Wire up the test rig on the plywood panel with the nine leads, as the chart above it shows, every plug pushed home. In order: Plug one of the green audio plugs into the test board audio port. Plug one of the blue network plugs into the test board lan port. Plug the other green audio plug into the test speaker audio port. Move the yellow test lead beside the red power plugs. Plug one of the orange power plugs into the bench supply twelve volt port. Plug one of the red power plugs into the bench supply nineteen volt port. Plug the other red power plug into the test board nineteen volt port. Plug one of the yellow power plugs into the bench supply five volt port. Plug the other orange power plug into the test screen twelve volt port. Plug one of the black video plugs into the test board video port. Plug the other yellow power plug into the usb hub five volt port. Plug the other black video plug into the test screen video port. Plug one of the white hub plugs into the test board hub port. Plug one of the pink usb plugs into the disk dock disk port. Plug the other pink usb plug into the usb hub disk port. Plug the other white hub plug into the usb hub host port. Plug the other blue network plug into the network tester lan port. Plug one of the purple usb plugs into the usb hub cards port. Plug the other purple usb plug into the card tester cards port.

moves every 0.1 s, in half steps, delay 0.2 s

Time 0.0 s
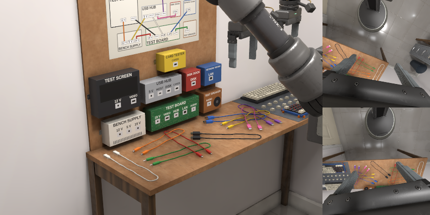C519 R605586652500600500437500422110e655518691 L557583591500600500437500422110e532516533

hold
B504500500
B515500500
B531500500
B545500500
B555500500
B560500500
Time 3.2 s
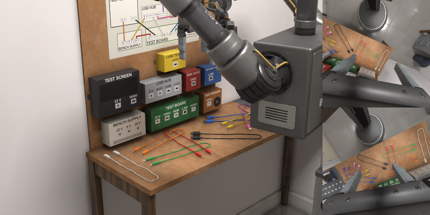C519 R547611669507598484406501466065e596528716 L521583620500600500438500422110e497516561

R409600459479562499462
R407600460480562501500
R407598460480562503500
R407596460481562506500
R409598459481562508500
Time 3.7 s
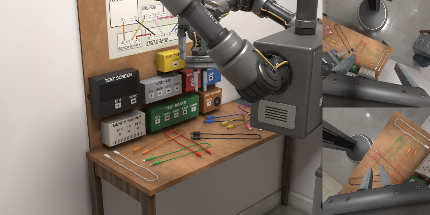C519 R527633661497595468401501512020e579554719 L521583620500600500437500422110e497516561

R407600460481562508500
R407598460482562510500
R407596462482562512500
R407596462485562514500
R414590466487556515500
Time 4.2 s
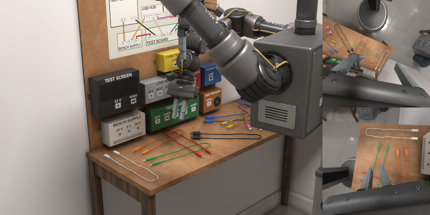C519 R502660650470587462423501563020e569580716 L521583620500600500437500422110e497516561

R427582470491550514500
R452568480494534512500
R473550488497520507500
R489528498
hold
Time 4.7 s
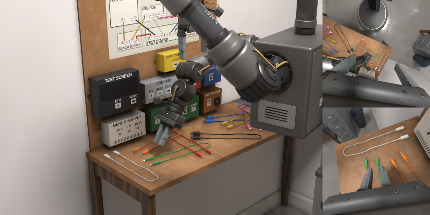C519 R489677645453582469445500584020e564600708 L521583619500600500437500422110e497516561

hold
hold
hold
R490508494
R479516488498498500500
R467528481
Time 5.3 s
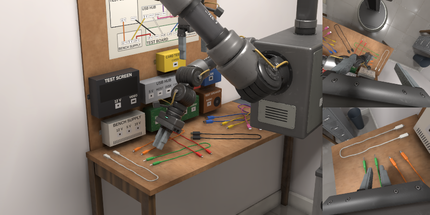C519 R488678644452582469445500584020e564601707 L522583620500600500437500422110e497516561

R463534482
R469532482500498502500
R481526488
R492514494
hold
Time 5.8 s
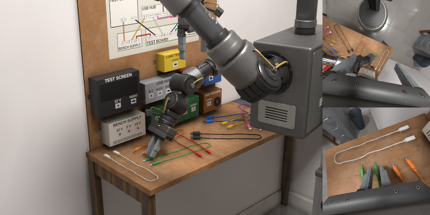C519 R481685640452582468444500583020e560607699 L521583619500600500437500422110e497516561

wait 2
R500500500
R500504500
R500510500
R500512500
R500512500
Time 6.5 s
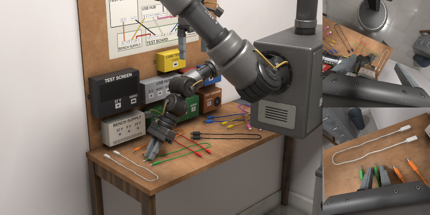C519 R480686640452582468444500583020e560608698 L522583620500600500437500422110e497516561

R500500500
hold
hold
hold
hold
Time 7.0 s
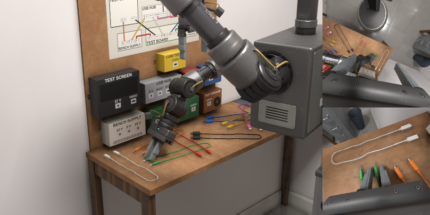C519 R481687640452582468444500583020e560608698 L521584620500600500437500422110e497516561

hold
R500498500
R500496500500500498489
R500494500
R500496500
hold
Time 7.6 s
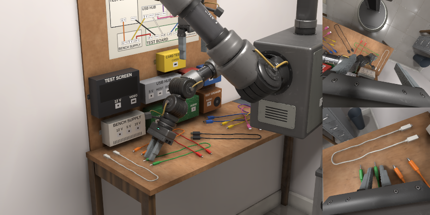C519 R480686640453582468444500583013e560607698 L521583620500600500437500422110e497516561

R500500500500500500497
hold
hold
R500506500
R500512500
R500514500
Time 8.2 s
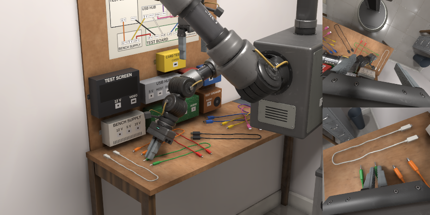C519 R480686640453582468444500583009e560607698 L522583620500600500437500422110e497516561

hold
R500516500
hold
hold
R500506500502500500505
R500500500502500500497
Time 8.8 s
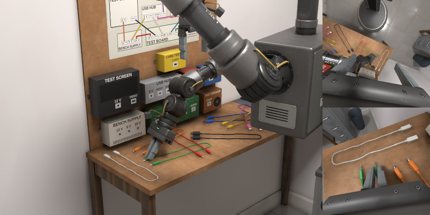C519 R480686640452582467444500583009e560608698 L522583619500600500437500422110e497516561

R500498500
R500498500500500500497
R502504500
R502510500
R500512500
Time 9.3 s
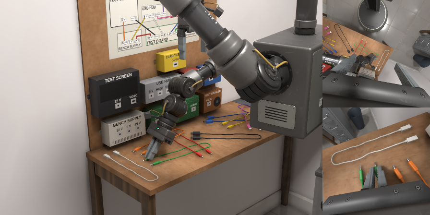C519 R480686640452582468444500583009e560607698 L522583619500600500438500422110e497516561

R500514500500500498496
hold
hold
R500514500502500498509
R500514500502500498490
hold
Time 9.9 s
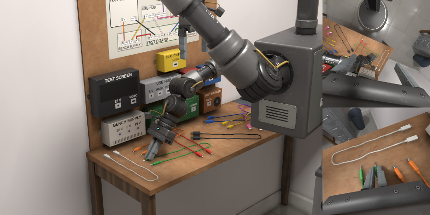C519 R480686640452581468444500583008e560608698 L522583619500600500437500422110e497516561

R500512500500500498497
R500512502
hold
hold
hold
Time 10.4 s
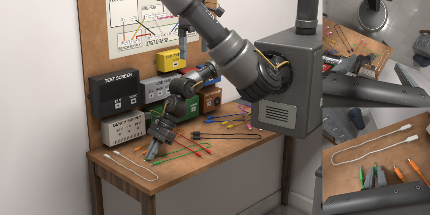C519 R480687640452581468444500583009e560608698 L522583619500600500437500422110e497516561

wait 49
R500500502
R500480502
R512460516502508500500
R530446542500522500500
R554454574500536500500
R569470597500548500500
R578484609500554500500
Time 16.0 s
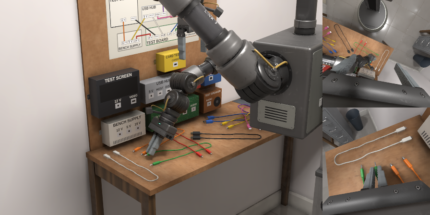C519 R484679645449582473452500588009e564603707 L521583619500600500438500422110e497516561

R582490615500558500500
R582490615500558500500
R581490613500558500500e551482554
R582490615500558500500
R584490614500558498500
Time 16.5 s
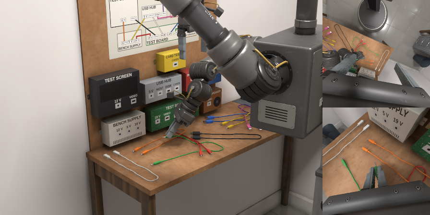C519 R503675671442581498496500600009e579602725 L521583620500600500437500422110e497516561

R584492614502558498500
R582490617502560500500e527458529
R584490616502560500500e515426521
R583490612502558498500e505406511
R577492614502556498500e513424511
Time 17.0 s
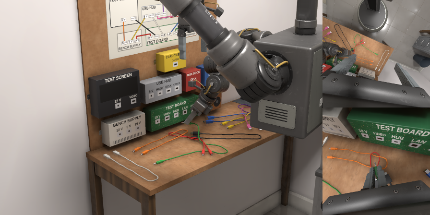C519 R523672699447581525544501590009e588593733 L522583620500600500437500422110e497516561

R562496609502550498500e526456515
R538504592500536498500e529484520
R507512564500520498500e522502514
R490512535
R489506513
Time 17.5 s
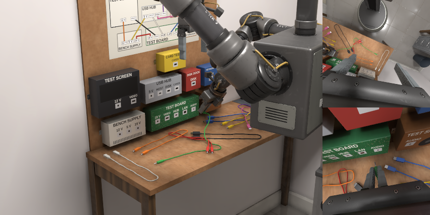C519 R537671724461581543575501566009e594583737 L522583620500600500438500422110e497516561

hold
hold
hold
hold
R499500504
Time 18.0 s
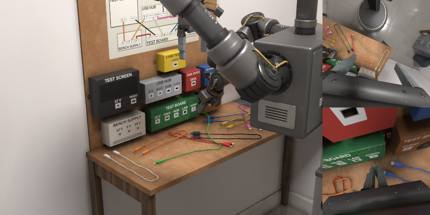C519 R536672727462582544576500565009e594583738 L522583619500600500437500422110e497515561

R495500507
R492500508
R492500508
R492500510
R492500510
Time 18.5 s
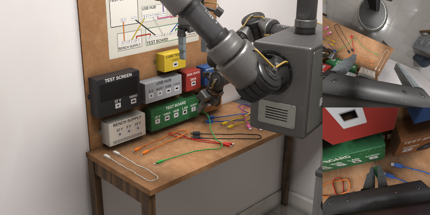C519 R535673728462582544576500565009e595584738 L522583620500600500437500422110e497515561

R492500510
R492498510
R492498510
R492498510
R492500512
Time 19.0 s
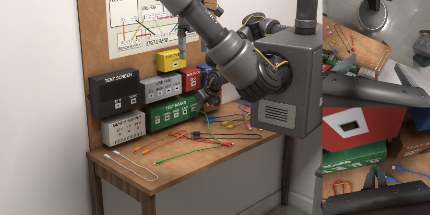C519 R533673731462582544576500565009e595584738 L522583620500600500437500422110e497515561

R491498512
R489498515
R489498517
R488498517
R486498520
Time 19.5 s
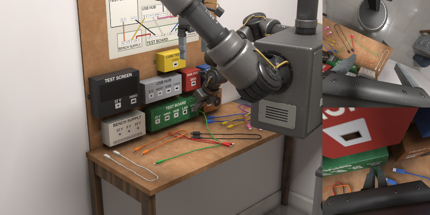C519 R531673732463582543575500566009e596584739 L522583619500600500437500422110e497515561

R483500524
R482500527
R483500524
hold
hold
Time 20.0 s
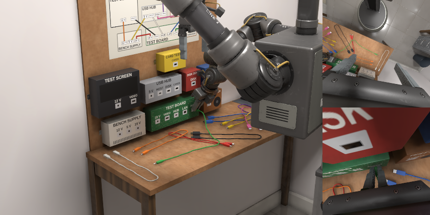C519 R530673733463583542575500566009e596584739 L522583619500600500437500422110e497515561

hold
R493498514 L490508510500490498460e504496499
R497498507505502505510 L487516513498476498460e507494496
R499498506 L480528519497458497460e514490497
R499496504 L478534519497444497460e512490499
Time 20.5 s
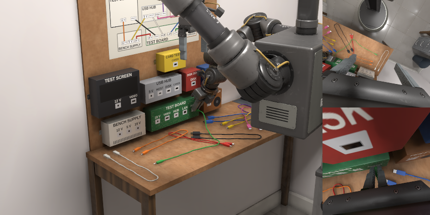C519 R530673733463583542576500565011e596584739 L521585620501600500443500418104e497515561

R508482500504500501500 L474538520499434494460e497502505
R520464489502496502500 L472542523499432494460
R548462477502482502500 L470544523501428494465
R574472473502464502500 L470544521501428496500
R578492490503450503500 L474540520501432496500
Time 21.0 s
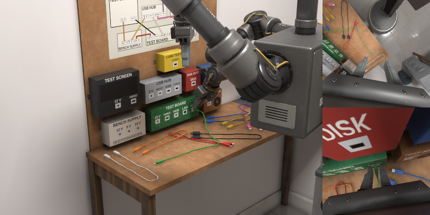C519 R534667731460581542573500569019e599581740 L514594625506600499493500400032e495517563

R569506515503444505500 L478538521501438496500
R559516536503440505500 L478536521501438496500
R553516543501436506500e695542517 L474538522503436495500
R550516546502432508500e670528500 L472540519503434495500e476532501
R550516548502430510500e639516490 L470542519505432495500e476532501
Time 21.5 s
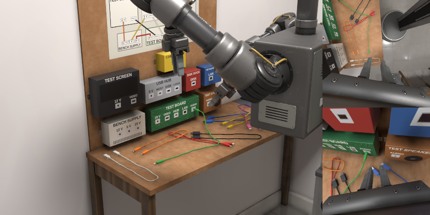C519 R551668734443579521535500594019e640588750 L508604630509600504547500412026e487526566

R552516548502432510500 L472542521505430497500
R552518546500434508500 L470544523505430497500
R543522537497446507495 L470544523505430497500
R528530524499464504500 L469544524505428497500
R513528511500482502500 L470542521506428499500
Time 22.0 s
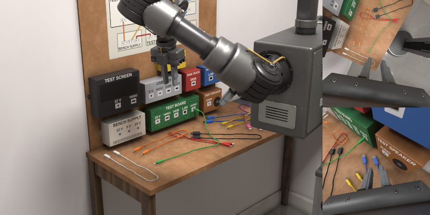C519 R563674745435575485478500598014e663590748 L500616636507599514591500458026e481535567

R505518503 L470542521506428501500
L472542521506428501500e489524515
L470544523506428501500e492522520
L470544523506428501500
L470542523507430503500
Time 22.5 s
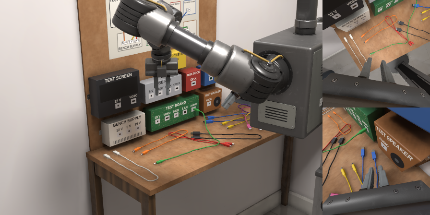C519 R564677746436574482473500596014e662592748 L493626642497598520598500518026e478542570

L470542521507430503500
L472540519505434503500
L477534516505442503500
L482524512503458503500
L490514509503474503500
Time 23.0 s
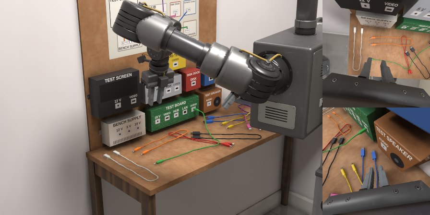C519 R564677746436575483473500596014e662592748 L486636646484597519575500566026e477549579

hold
hold
L502500498500500500500
hold
L500500500
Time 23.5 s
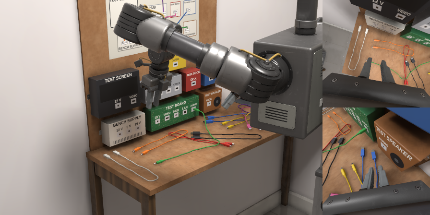C519 R564677746436574483473500596014e662592748 L485637647481597518569500572026e477550582

R498500500
R489508496500498500500
R477518491
R464532486498498500500
R456542486498498500500
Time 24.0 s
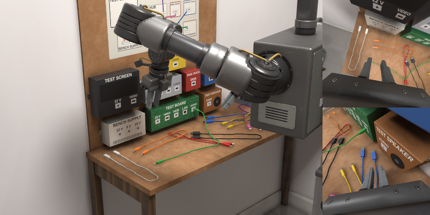C519 R562678746436574482472500596014e660593749 L485637647481597518569500572026e477550582

R462540486500498500500
R471530490500498500486
R487516495
R495506497
hold
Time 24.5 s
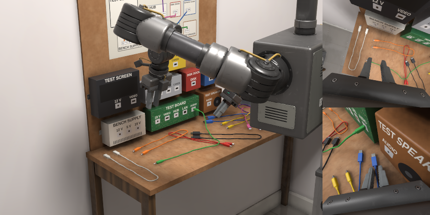C519 R554686743436574480471501596003e650598749 L485637647481597518569500572026e477550582

R500496500
R500482500
R502466500
R522450499502494500500
R549448499500486500500e547464497
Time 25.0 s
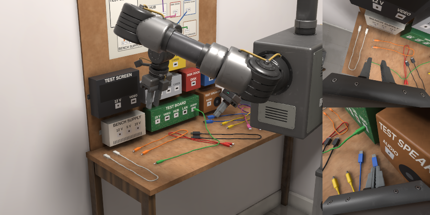C519 R555682743436574480471500596002e651596749 L485637647481597518569500572026e477550582

R575462522500474500500e554468494
R592484551500462500500e538474495
R594498577500456500500
R584502587498454500500
R565520575500462500500
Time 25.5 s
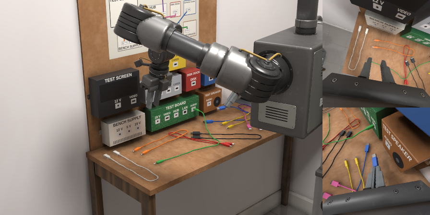C519 R572676751442574467450500586002e661589749 L486637647481597518569500572026e477550582

R543542554500474500500
R523554528502486498500
R509546510502494498518
R502528502
R502512500500500500500
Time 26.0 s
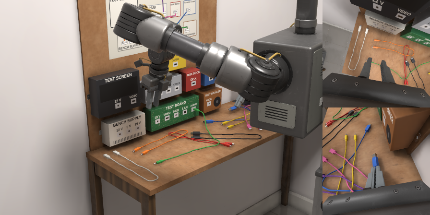C519 R582684763450574455433500574001e651593750 L485637647481597518569500572026e477550582

R498500500
hold
R500488500
R500474500502500498503
R500458500507500494500
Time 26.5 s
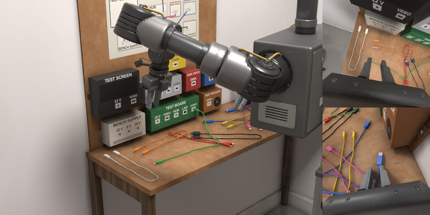C519 R582685763450574455433500574022e651593750 L485637647481597518569500572026e477550582

R500452500510500490500
R502458500511500487500
R502470500509500488500
R502486500506500492500
R500494500502500498503
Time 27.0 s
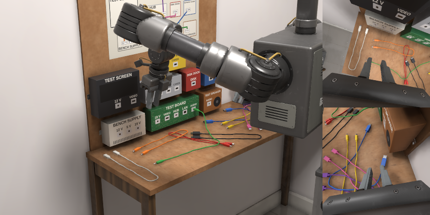C519 R582675763456581461433500575022e653585750 L485637647481597518569500572026e477550582

R500500500
R500500500500500500500
hold
hold
hold
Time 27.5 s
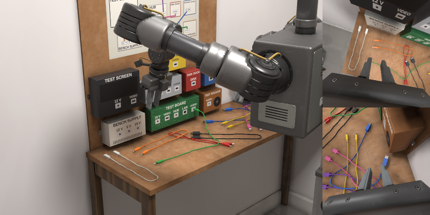C519 R582675763457582462433500575025e653584750 L485637647481597518569500572026e477550582

hold
hold
hold
R486498485500508500500
R472496466500518500500
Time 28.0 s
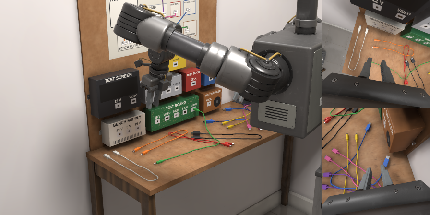C519 R582675763457582462434500575025e653584750 L485637647481597518569500572026e477550582

R453494439500530500500
R438490420500540500500
R425488404500548500500
R416486400500552500500
R421488405500550500500
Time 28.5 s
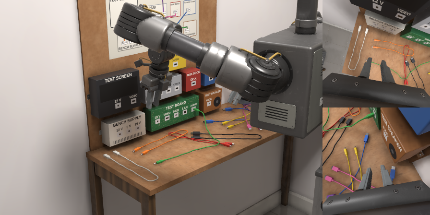C519 R568674745448582477459500591025e659586749 L485637647481597518569500572026e477550582

R429492416500544502500e450504507
R450508442500532502500
R472520467498518500500
R489520488498508500500
hold
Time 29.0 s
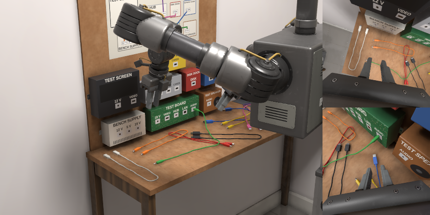C519 R555675730443582492486500599025e649589750 L485637647481597518569500572026e477550582

hold
hold
hold
R487508499500498500500
R473518500500496500500
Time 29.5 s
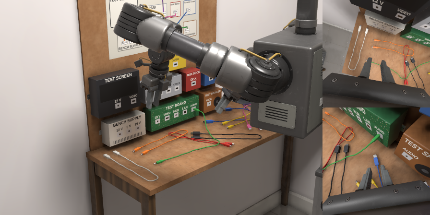C519 R555675730443582492487500599025e648590750 L485637647481597518569500572026e477550582

R458532497500494500500
R454540496502494500500
R462538494
R474530496
R487516499
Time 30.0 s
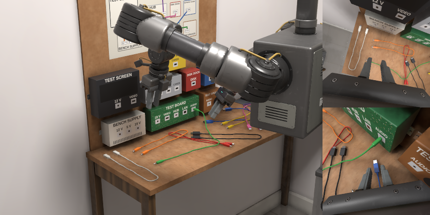C519 R546683729444582490483500598025e638594750 L485637647481597518569500572026e477550582

hold
hold
R500500500500500500488
hold
hold
hold
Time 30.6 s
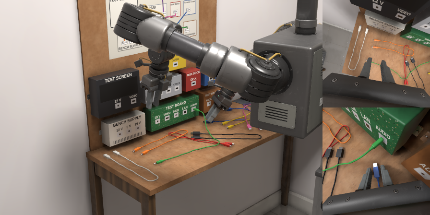C519 R544685729443582490483500598025e636595750 L485637647481597518569500572026e477550582

R502500500
R502510500
R502518500
R500522500
R500518500
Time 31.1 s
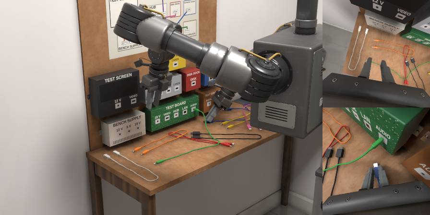C519 R545686729443582490483499599015e636596750 L485637647481597518569500572026e477550582

hold
hold
R500512500500500498493
R500512500500500498493
R500512500500500498493
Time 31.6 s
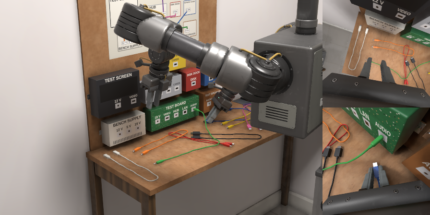C519 R545686729443581490483500598014e636597750 L486637647481597518569500572026e477550582

hold
R500500500
R500478500
R497444495500506500500
R494404485500520500500e503446503
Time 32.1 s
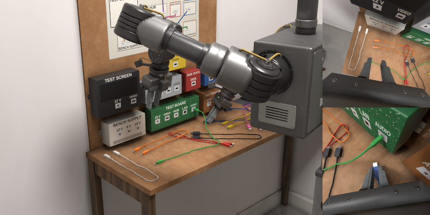C519 R545686729444582490483500598014e636596750 L485637647481597518569500572026e477550582

R489394470500536500500e484436504
R482406457500554500500
R475442452500566500500
R466476459502572500500
R461500464502572500500
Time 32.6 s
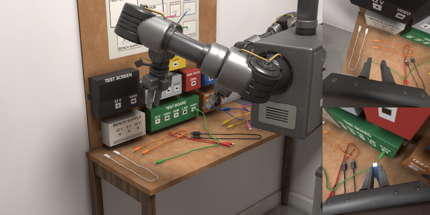C519 R542665722443582509516501599014e629584750 L485637647481597518569500572026e477550582

R456512469502572500500
R454524478502568500500e315482411
R450534487502564502500e341498405
R455536500502550502500e386504422
R462530515500528500500
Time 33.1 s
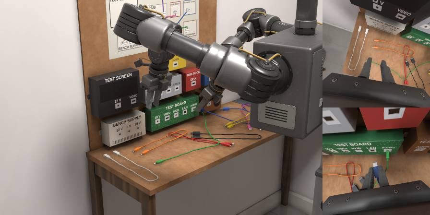C519 R530670716459581541570500571014e588579734 L485637647481597518569500572026e477550582

R476518522500510500500
R489510515
hold
hold
hold
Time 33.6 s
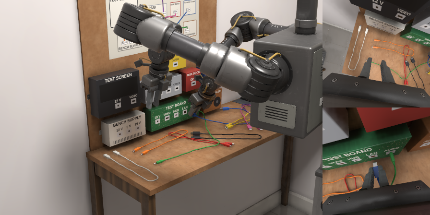C519 R526673719462581544576500565014e581581729 L486637647481597518569500572026e477550582

hold
hold
R499500504
R493500506
R492500508
